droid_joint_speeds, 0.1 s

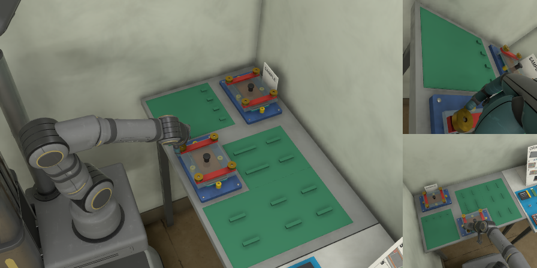R joints -28 -23 -23 141 27 36 -62, 347 92 860, 0 -1 -100, 67 74 -1, 24, tips 13 15 104, 13 66 105, 5 37 57. Torso joints 396. Base. Camera 89 -765 1923, 23 62 -75, 94 -35 0

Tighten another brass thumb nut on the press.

[0.09, -0.08, 0.11, -0.11, -0.13, 0.17, 0.18, 0.71, 0.000, 0.000, 0.000, 0.000, 0.000, 0.000, 0.000, -0.002, 0.011, 0.000, 0.000, 0.000, 0.00]
